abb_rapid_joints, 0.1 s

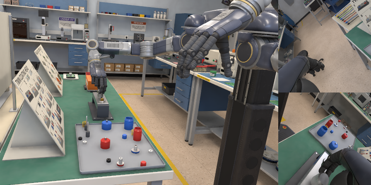R joints 59 76 -80 51 108 -100 -107, 478 -389 973, 0 0 -100, -18 98 0, 23, tips 15 28 124, 24 65 125, 6 65 125, -10 43 56, -22 41 51. L joints 94 89 -45 112 94 -97 18, 362 380 1226, 0 0 -100, -100 0 0, 96, tips 15 12 123, 21 -106 124, 4 -106 125, -13 -107 122, -28 -104 102. Torso joints 641. Base. Camera 664 867 1314, -29 -92 -26, -96 28 8
T_ROB_R: MoveAbsJ [59.1,75.7,-80.0,50.7,107.9,-100.4,-106.6], vmax, fine, tool0;
T_ROB_R: g_MoveTo 22.5;
T_ROB_R: Set_thumb [15.3,27.7,124.1];
T_ROB_R: Set_index [24.3,65.3,125.0];
T_ROB_R: Set_middle [5.9,65.1,124.9];
T_ROB_R: Set_ring [-9.7,43.5,55.6];
T_ROB_R: Set_little [-21.7,41.4,50.7];
T_ROB_L: MoveAbsJ [93.9,88.8,-45.2,111.9,94.3,-96.8,18.1], vmax, fine, tool0;
T_ROB_L: g_MoveTo 96.0;
T_ROB_L: Set_thumb [15.1,12.0,123.1];
T_ROB_L: Set_index [21.1,-105.7,124.2];
T_ROB_L: Set_middle [4.0,-106.2,125.3];
T_ROB_L: Set_ring [-12.5,-106.9,121.5];
T_ROB_L: Set_little [-28.1,-104.4,102.2];
Set_torso [640.7];
Set_base [0.0,0.0,0.0];

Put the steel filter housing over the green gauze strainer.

T_ROB_R: MoveAbsJ [59.0,75.4,-80.1,50.6,107.7,-100.2,-106.8], vmax, fine, tool0;
T_ROB_R: g_MoveTo 8.0;
T_ROB_R: Set_thumb [16.6,41.0,120.3];
T_ROB_R: Set_index [22.6,59.4,123.3];
T_ROB_R: Set_middle [5.5,58.5,123.1];
T_ROB_R: Set_ring [-9.8,43.7,55.4];
T_ROB_R: Set_little [-21.3,41.5,50.7];
Set_base [0.1,0.0,0.0];
